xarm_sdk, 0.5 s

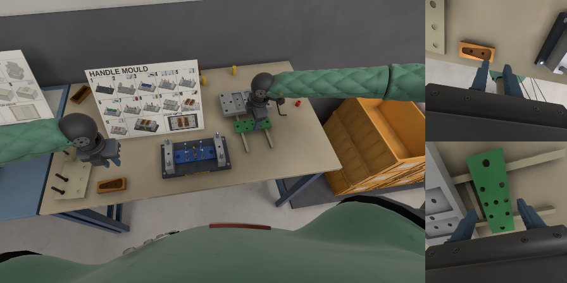R 633 -269 910, 1 0 -100, -100 -4 -1, 74. L 471 285 996, 0 0 -100, 0 -100 0, 26. Base. Head -9 60. Camera 129 -10 1655, 49 -8 -87, -15 -99 0
right.set_servo_cartesian([632.7, -268.8, 910.0, -179.7, 0.1, -87.8])
right.set_gripper_position(571)
left.set_servo_cartesian([471.3, 284.6, 996.1, 179.8, 0.1, -0.2])
left.set_gripper_position(204)
base.move(0.0, 0.0, 0.0)
head.move(-8.8, 59.6)

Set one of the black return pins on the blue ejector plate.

right.set_servo_cartesian([632.6, -268.4, 910.2, -179.7, 0.1, -87.8])
left.set_servo_cartesian([456.2, 416.5, 990.3, 180.0, 0.2, -0.2])
